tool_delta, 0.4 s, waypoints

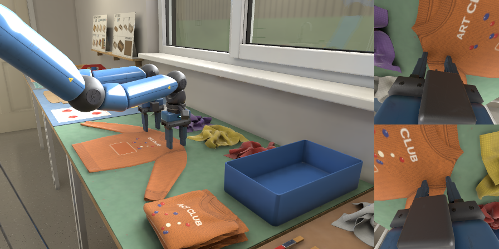R -39 404 995, 0 100 0, 84 0 54, 45. L -147 404 1176, 0 100 0, -85 0 -53, 45. Base. Camera 1209, 0 32 95, 100 0 0

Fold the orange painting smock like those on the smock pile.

R500500509 L500499509 B500500500
